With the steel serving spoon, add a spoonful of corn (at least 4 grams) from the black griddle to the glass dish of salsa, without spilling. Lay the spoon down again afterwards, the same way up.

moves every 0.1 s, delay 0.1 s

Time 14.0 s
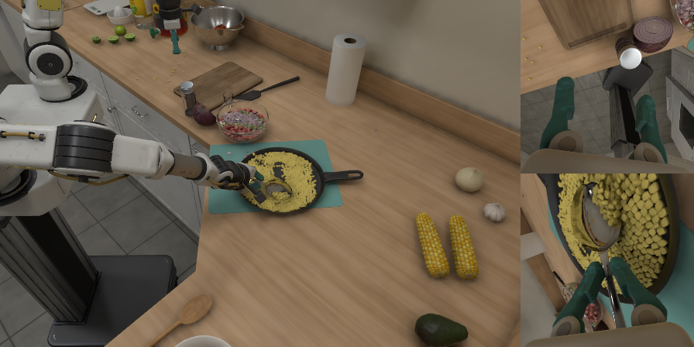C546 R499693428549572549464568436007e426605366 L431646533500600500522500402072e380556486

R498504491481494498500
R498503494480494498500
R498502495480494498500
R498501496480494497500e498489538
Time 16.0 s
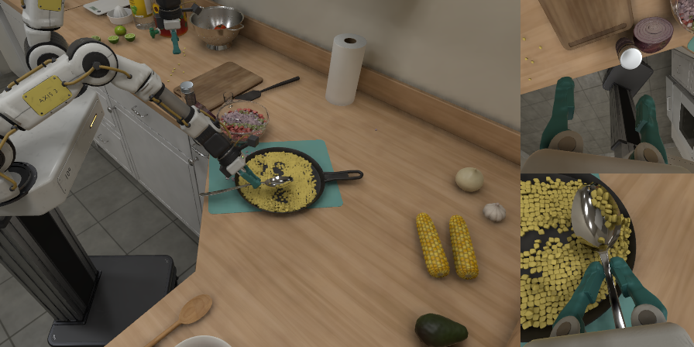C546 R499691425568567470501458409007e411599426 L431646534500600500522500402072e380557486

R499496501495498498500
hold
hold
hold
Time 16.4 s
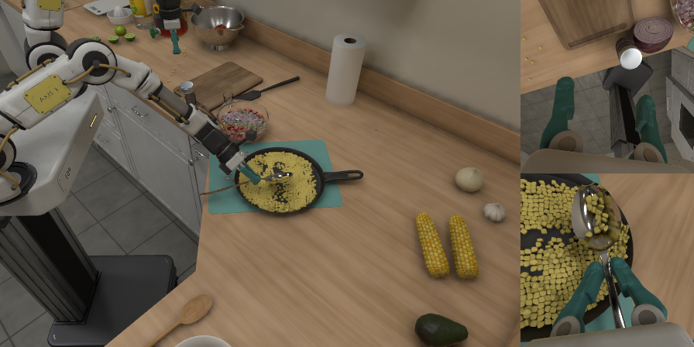C546 R499689426570563466503450413007e410600428 L431646534500600500522500402072e380557486

hold
hold
hold
hold
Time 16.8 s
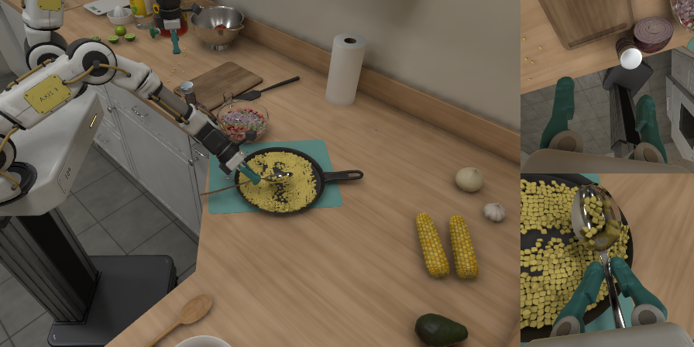C546 R499689426570563466503450413007e410600428 L431646534500600500522500402072e380557486

hold
hold
hold
hold
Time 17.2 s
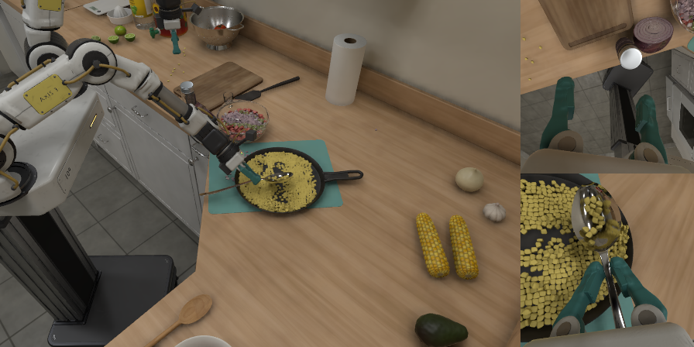C546 R499689426570563466503450413007e410600428 L431646534500600500522500402072e380557486

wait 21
R498499501502500501500
R498499503505500502500
R498499506510501504500
R498500509515501506500
R498500511517501507500
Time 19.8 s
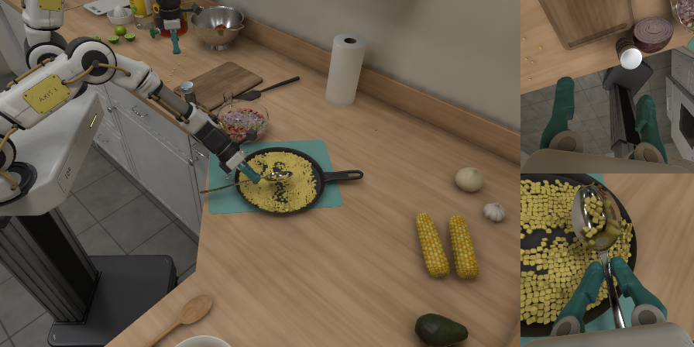C546 R498689427569566470504456410007e411598427 L431646534500600500522500402072e380557486

R498499512519501508500
R498498512519501507500
R498498512519502507500
R498498512519502507500
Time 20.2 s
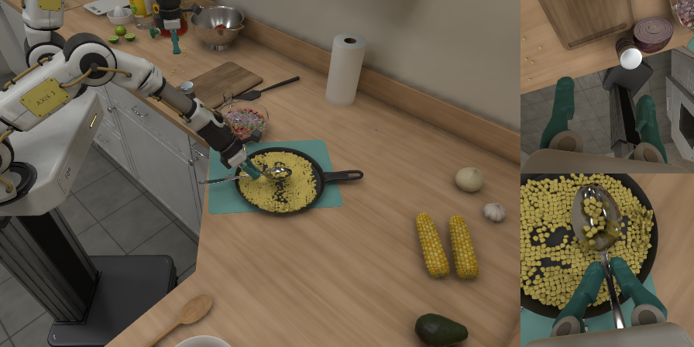C546 R498690432561578486505479402007e414593419 L431646534500600500522500402072e380557486

R498498512519503507500
R498498512520503506500
R498498513520503506500
R498497513519503506500
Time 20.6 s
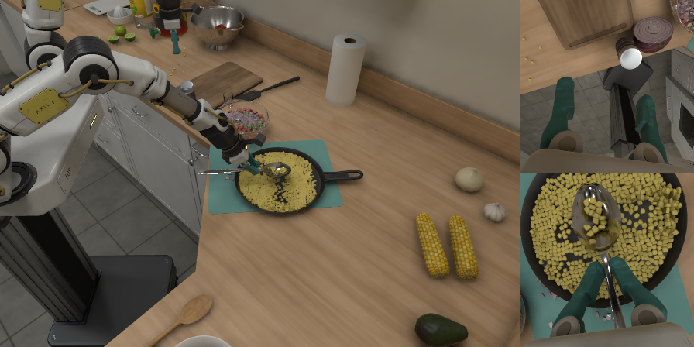C546 R497689437553584505502504400007e419592409 L431646534500600500522500402072e380557486

R498497512519504506500
R499497512519505506500
R499497512519505505500
R499497512519505505500
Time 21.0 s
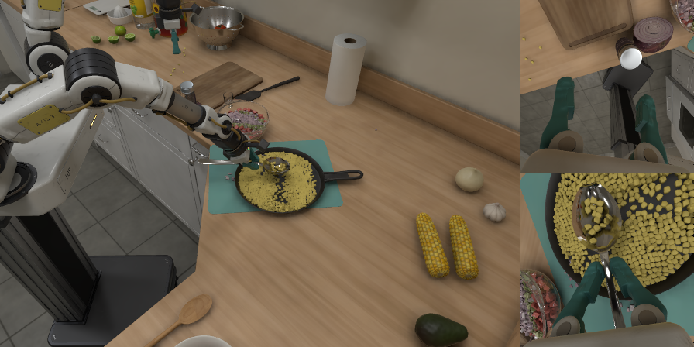C546 R497689443547585523495529404007e423593398 L431646534500600500522500402072e380557486

R498496512519505505500
R498496512519506505500
R498496512519507505500
R499496513520507505500
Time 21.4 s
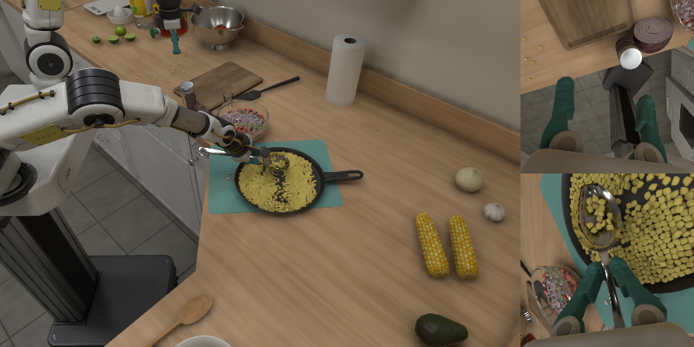C546 R497688448544580540486550415007e426597389 L431646534500600500522500402072e380557486

R499496512519507504500
R499495512519507504500
R498496512518507504500
R499496512519508504500
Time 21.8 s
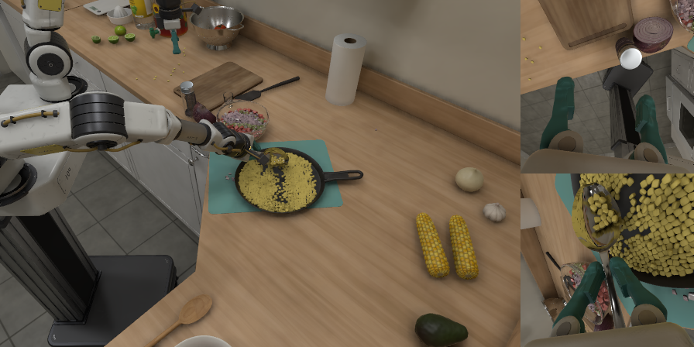C546 R497686453544571555474569432007e428603381 L431646534500600500522500402072e380557486

R499496511519509504500
R499496511518509504500
R499497511517509503500
R499497510516508503500
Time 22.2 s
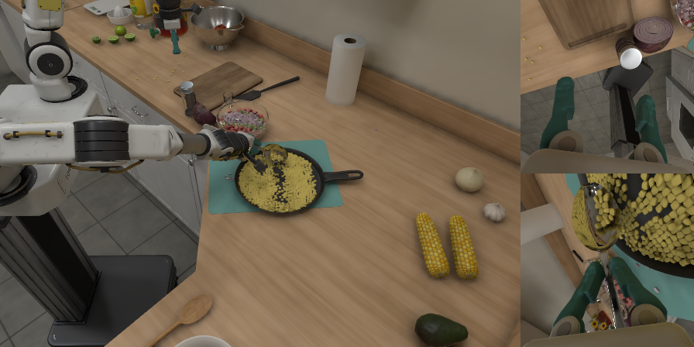C546 R497685458547559566463581454007e429611375 L431646534500600500522500402072e380557486

R499497509514507502500
R499497506510505501500
R498498504507504501500
hold
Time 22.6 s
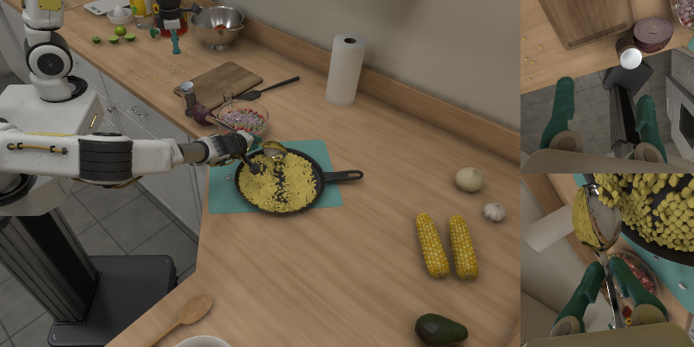C546 R498684462552548571457586473007e429618373 L431646534500600500522500402072e380557486

hold
hold
hold
R500501497
